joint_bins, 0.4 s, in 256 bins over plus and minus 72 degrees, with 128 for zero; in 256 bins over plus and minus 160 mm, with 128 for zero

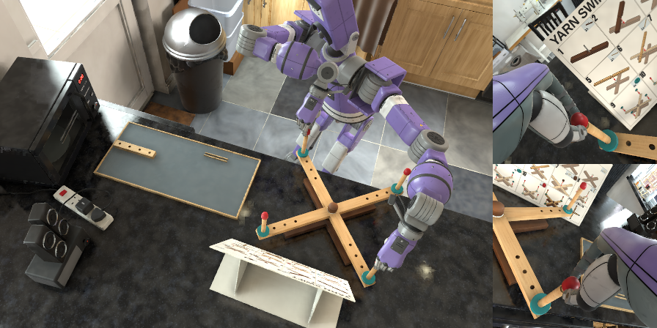R joints 136 1 -84 118 79 -94 105, 327 136 214, 0 0 -100, 97 23 0, 7, tips 15 31 124, 15 62 126, 7 45 62, -10 43 55. L joints 128 74 -86 53 88 -71 -10, 510 624 214, 0 -1 -100, -98 -22 1, 7, tips 15 -31 124, 15 -62 126, 6 -45 63, -10 -43 55. Torso joints 463. Base. Camera 1091 701 1345, -37 -43 -82, -77 64 1

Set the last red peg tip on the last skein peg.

127 128 127 129 127 128 129 0 128 128 128 128 128 128 128 128 128 128 128 128 127 129 128 130 128 130 129 0 128 128 128 128 128 128 128 128 128 128 128 128 128 128 128 128
